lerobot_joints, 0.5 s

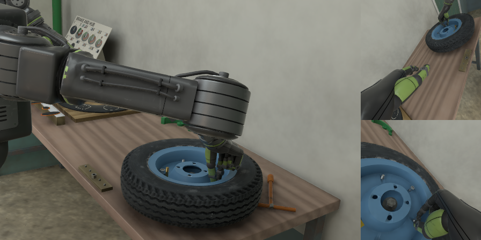R joints 82 57 -107 102 47 -43 59, 526 -255 87, 0 0 -100, 99 16 0, 1, tips 15 36 124, 16 59 126, 7 45 64, -10 42 58, -22 41 52. L joints 71 86 -66 113 104 -60 -21, 415 337 252, -1 -1 -100, -71 71 0, 32, tips 68 -88 86, 32 -130 110, 5 -139 115, -21 -130 111, -46 -110 96. Torso joints 468. Base. Camera -275 -885 607, 68 65 -34, 71 -70 7
{"right_j1.pos": 82.1, "right_j2.pos": 57.0, "right_j3.pos": -106.5, "right_j4.pos": 102.3, "right_j5.pos": 46.7, "right_j6.pos": -43.0, "right_j7.pos": 58.6, "right_grip.pos": 1, "right_thumb_x.pos": 15.0, "right_thumb_y.pos": 35.6, "right_thumb_z.pos": 124.4, "right_index_x.pos": 15.6, "right_index_y.pos": 58.9, "right_index_z.pos": 125.6, "right_middle_x.pos": 6.8, "right_middle_y.pos": 45.0, "right_middle_z.pos": 64.2, "right_ring_x.pos": -9.9, "right_ring_y.pos": 41.5, "right_ring_z.pos": 58.1, "right_little_x.pos": -21.7, "right_little_y.pos": 41.4, "right_little_z.pos": 52.1, "left_j1.pos": 70.9, "left_j2.pos": 86.0, "left_j3.pos": -65.8, "left_j4.pos": 112.6, "left_j5.pos": 104.3, "left_j6.pos": -60.4, "left_j7.pos": -21.4, "left_grip.pos": 33, "left_thumb_x.pos": 68.2, "left_thumb_y.pos": -87.9, "left_thumb_z.pos": 86.2, "left_index_x.pos": 32.2, "left_index_y.pos": -129.9, "left_index_z.pos": 109.7, "left_middle_x.pos": 5.5, "left_middle_y.pos": -139.2, "left_middle_z.pos": 115.4, "left_ring_x.pos": -21.2, "left_ring_y.pos": -130.4, "left_ring_z.pos": 110.5, "left_little_x.pos": -45.5, "left_little_y.pos": -110.3, "left_little_z.pos": 96.1, "t1.pos": 467.7, "forward.pos": 0.0, "left.pos": 0.0, "turn_left.pos": 0.0}

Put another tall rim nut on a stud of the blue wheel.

{"right_j1.pos": 81.6, "right_j2.pos": 56.8, "right_j3.pos": -106.5, "right_j4.pos": 101.9, "right_j5.pos": 46.3, "right_j6.pos": -42.7, "right_j7.pos": 58.8, "right_grip.pos": 0, "right_thumb_x.pos": 15.5, "right_thumb_y.pos": 39.1, "right_thumb_z.pos": 122.9, "right_index_x.pos": 16.2, "right_index_y.pos": 54.8, "right_index_z.pos": 124.1, "right_middle_x.pos": 6.8, "right_middle_y.pos": 45.0, "right_middle_z.pos": 64.0, "right_ring_x.pos": -9.9, "right_ring_y.pos": 42.1, "right_ring_z.pos": 57.6, "right_little_x.pos": -20.9, "right_little_y.pos": 40.6, "right_little_z.pos": 52.6, "left_j1.pos": 70.9, "left_j2.pos": 86.0, "left_j3.pos": -65.8, "left_j4.pos": 112.5, "left_j5.pos": 104.3, "left_j6.pos": -60.4, "left_j7.pos": -21.4, "left_grip.pos": 33, "left_thumb_x.pos": 68.5, "left_thumb_y.pos": -87.2, "left_thumb_z.pos": 86.4, "left_index_x.pos": 31.9, "left_index_y.pos": -130.4, "left_index_z.pos": 109.0, "left_middle_x.pos": 5.6, "left_middle_y.pos": -138.9, "left_middle_z.pos": 116.1, "left_ring_x.pos": -21.3, "left_ring_y.pos": -130.4, "left_ring_z.pos": 110.5, "left_little_x.pos": -45.8, "left_little_y.pos": -110.8, "left_little_z.pos": 95.4, "t1.pos": 467.7, "forward.pos": 0.0, "left.pos": 0.0, "turn_left.pos": 0.0}
